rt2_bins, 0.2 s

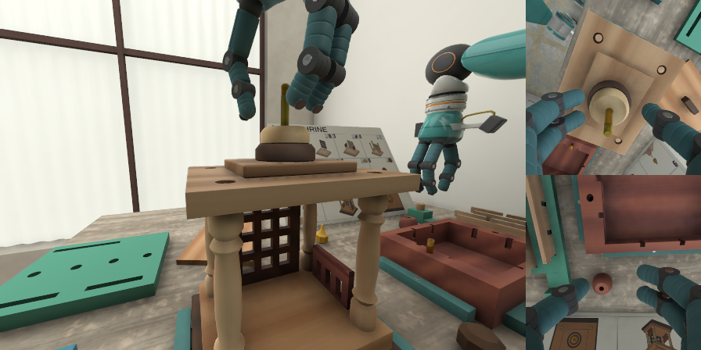R 528 -427 124, 0 0 -100, -22 98 0, 45, tips 0 -32 145, 12 30 146, -12 30 146. L 366 -47 245, 0 1 -100, 81 58 1, 54, tips 0 36 145, 12 -35 147, -12 -35 147. Base. Camera 194 -13 199, 98 -14 -14, -14 -99 0

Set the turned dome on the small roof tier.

0 153 124 107 129 128 128 164 128 128 128 128 128 128 128 128 128 125 161 130 128 128 128 144 128 128 128 128 128 128 128 128 128 128 128 128
